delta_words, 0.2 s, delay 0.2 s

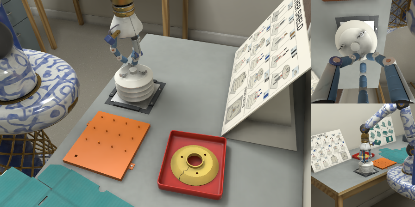R -105 499 730, 0 100 0, -59 0 81, 21, tips 0 -19 147, 16 9 147, -16 9 147. Base. Camera 614, -4 69 72, 100 6 0

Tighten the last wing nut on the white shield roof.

R left 1 down 5 near 1 cw 5 close 1t500500500i500500499m500500500 B500500500
